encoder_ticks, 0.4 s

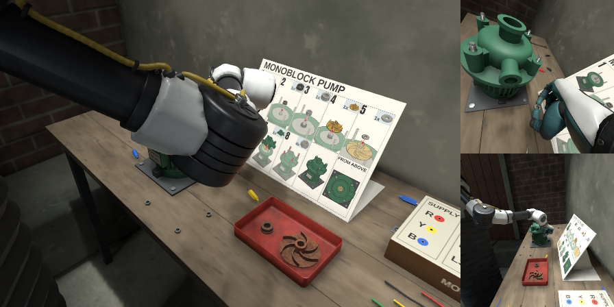R joints -5 56 85 72 -47 -10, 418 -512 124, 0 17 -99, 100 4 1, 2, tips 18 34 106, 18 57 108, 7 45 63, -10 42 56, -22 42 51. Torso joints 443. Base. Camera -315 -438 592, 82 -9 -57, -12 -99 -1
1996,2683,3018,2869,1513,1930,2,18,34,106,18,57,108,7,45,63,-10,42,56,-22,42,51,443,0,0,2048

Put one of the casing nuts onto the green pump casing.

2291,2633,2875,2949,1158,1588,0,18,40,104,20,51,105,7,45,63,-11,42,56,-22,42,51,443,0,0,2048
